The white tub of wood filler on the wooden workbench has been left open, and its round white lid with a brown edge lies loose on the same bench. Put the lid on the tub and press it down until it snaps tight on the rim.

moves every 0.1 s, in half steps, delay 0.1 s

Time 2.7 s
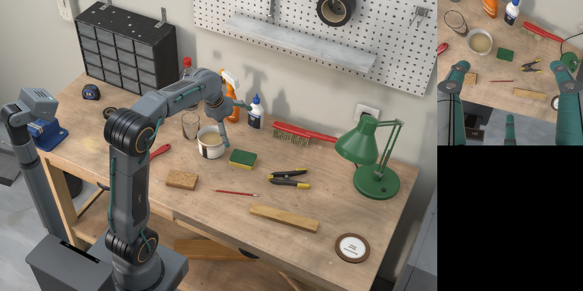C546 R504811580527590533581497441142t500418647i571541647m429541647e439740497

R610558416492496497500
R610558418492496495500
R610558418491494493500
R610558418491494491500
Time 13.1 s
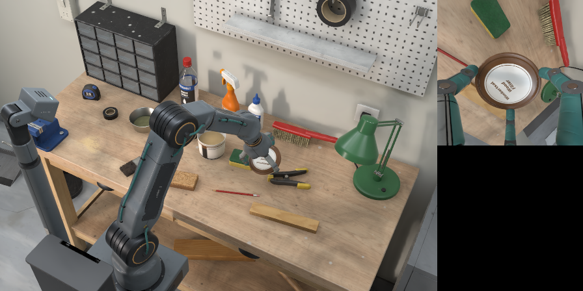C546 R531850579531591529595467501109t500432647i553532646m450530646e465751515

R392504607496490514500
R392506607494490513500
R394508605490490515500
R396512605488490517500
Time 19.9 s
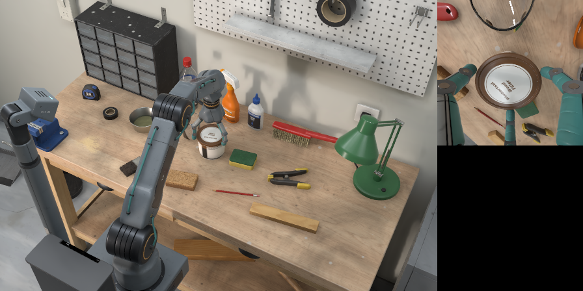C546 R488868625501600500598499518117t500428647i556534646m446532646e459778557

R500492498t500494501i512506500
R500480498t500498500
R498466496502500500500t500501500
R497446490508500497500
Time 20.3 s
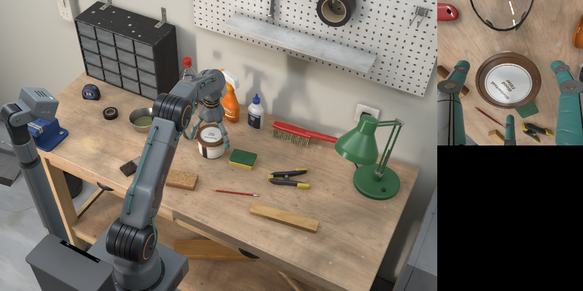C546 R488867625501600500598499518142t500418647i571542646m428542646e459778557

R494426481515500494500
R487414468523500490500m501499500
R483410458532500487500
R481416452538500486500
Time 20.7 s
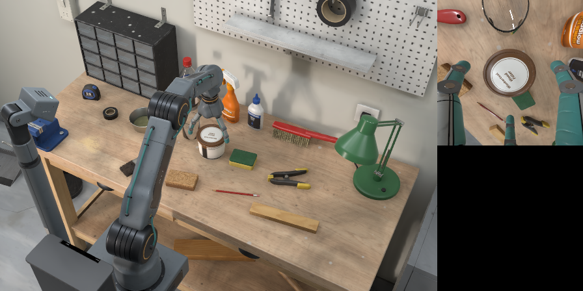C546 R487857624503600507598495517142t500419647i571542646m429541646e457770550

R479424449540500484500
R481434452538500484500
R481444454536500484500
R484456460532500487500
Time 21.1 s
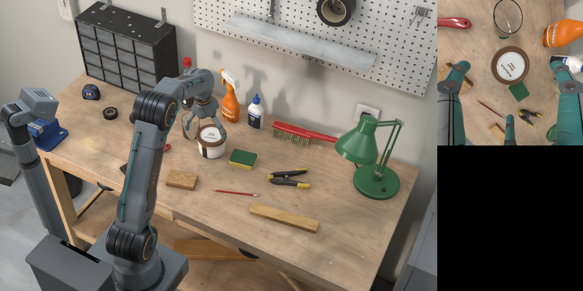C546 R484844617511595527598484515142t500419647i571541646m429541646e450754532

R487466468525500489500
R492478479517500494500
hold
R498496496
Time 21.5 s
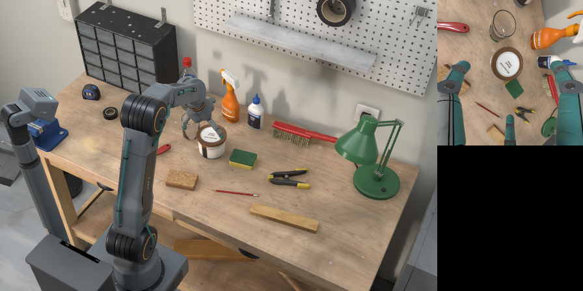C546 R482838612517589542596475512142t500419647i571541646m429541646e445747520

hold
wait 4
R502500500
hold
hold
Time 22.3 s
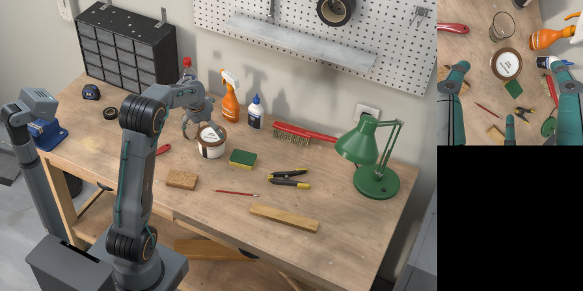C546 R482838612518589543596475512142t500419646i571541646m429541646e444747519

hold
hold
hold
hold
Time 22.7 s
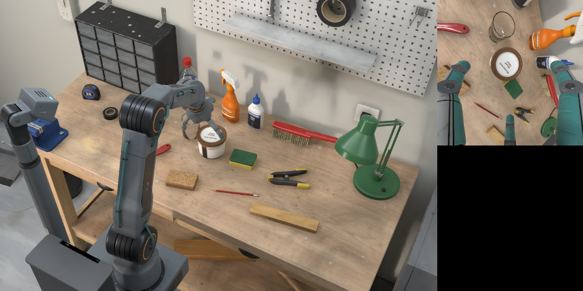C546 R482838612518589543596475512142t500419647i571541646m429541646e444747520

hold
hold
hold
hold
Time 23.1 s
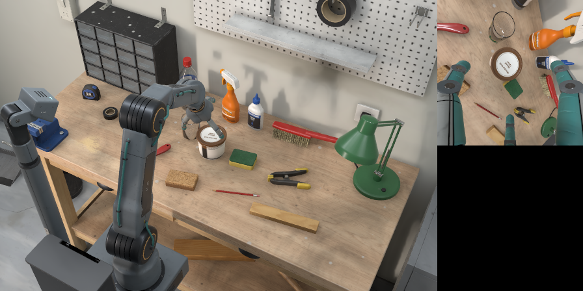C546 R482838612518589543596475512142t500419647i571541646m429541646e444747520

done
